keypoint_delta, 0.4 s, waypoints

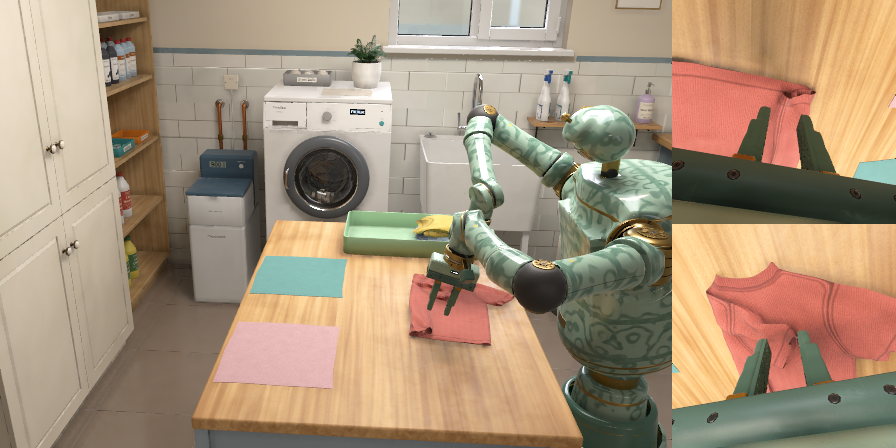R 340 702 1522, -24 97 4, 96 24 -15, 30. L 250 700 1290, -25 97 5, -96 -25 16, 30. Base. Camera 778, 0 36 93, 100 -1 0

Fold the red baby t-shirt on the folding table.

R485464525556520490559496490 L487467492555520491559496490 B500500500
